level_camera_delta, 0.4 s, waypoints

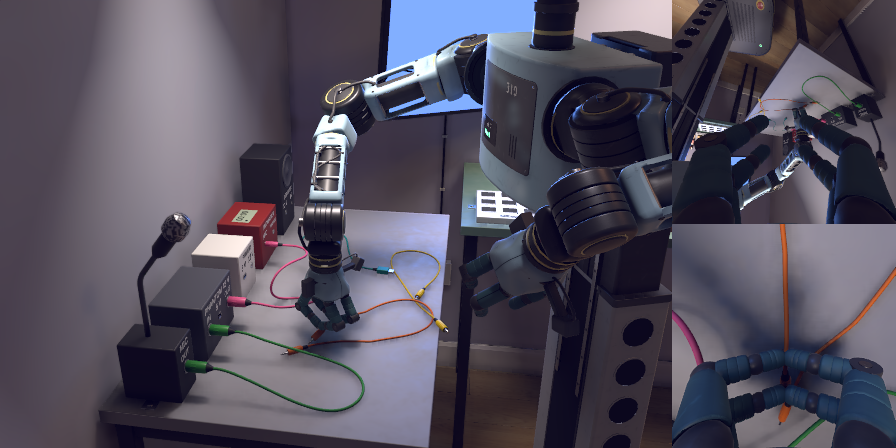R -30 704 1090, 0 100 0, 68 0 -73, 0, tips 19 -5 108, 19 7 108, -19 7 104, -19 -5 105. L 188 423 735, -22 74 63, -95 0 -33, 31, tips 19 24 131, 19 -23 131, -19 -23 131, -19 24 131. Base. Camera 717, -1 41 91, 100 2 0

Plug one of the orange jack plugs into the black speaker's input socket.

R501485501500501500500t500507495i500490492m500496497r500504498 L500500500500500500499t500500500i500499500m500499500r500501500 B500500500
